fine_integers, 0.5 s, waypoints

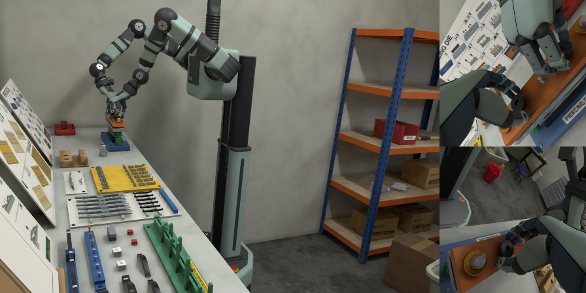R 472 -107 138, 1 0 -100, -53 85 -1, 33, tips 13 17 105, 20 62 106, 5 62 105, -8 34 55. L 472 -6 138, -1 -2 -100, -100 8 0, 33, tips 13 -16 105, 20 -62 106, 5 -62 105, -8 -34 56. Base. Camera 734 1629 470, -41 -87 -26, -91 40 8
47175,-10713,13794,-8571,30125,-40,3298,1255,1658,10472,2032,6205,10557,498,6228,10528,-823,3404,5497,47158,-553,13820,21219,-22963,128,3326,1281,-1623,10472,2025,-6214,10555,531,-6204,10527,-817,-3395,5560,0,0,0

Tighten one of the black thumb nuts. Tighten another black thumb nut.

47101,-10779,13708,-14847,27664,-15,3322,1281,1584,10474,2031,6211,10554,497,6234,10524,-821,3404,5507,47204,-594,13807,25787,-17829,84,3321,1299,-1633,10472,2024,-6220,10553,531,-6170,10538,-819,-3394,5570,0,-8,0
